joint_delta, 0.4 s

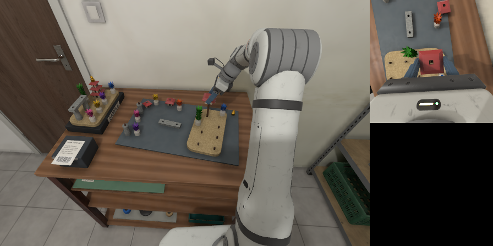R joints 9 32 88 31 59 -97, 668 0 151, 14 42 -90, 95 -32 0, 60. Torso joints 437. Camera 5 146 651, 71 -3 -71, -5 -100 0

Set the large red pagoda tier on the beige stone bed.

R500511513508479485490
